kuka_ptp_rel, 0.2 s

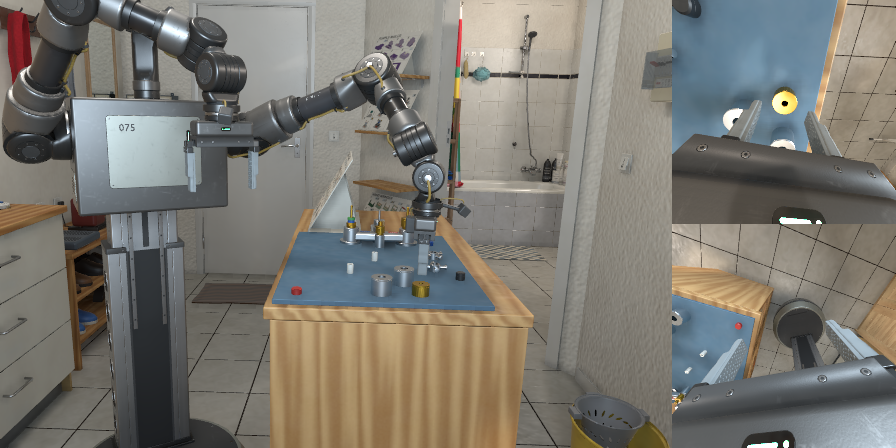R joints 141 -12 -121 91 -44 48 -161, 453 61 1144, 0 0 -100, 0 -100 0, 110. L joints -54 139 13 89 -39 28 1, 529 510 944, -1 0 -100, 75 -66 0, 61. Torso joints 733. Base. Camera 1456 -258 1292, -85 49 -21, 49 87 3

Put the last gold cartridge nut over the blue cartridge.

L: PTP_REL {A1 -0.61, A2 0.03, A3 0.29, A4 -0.39, A5 0.10, A6 -0.10, A7 -0.02}
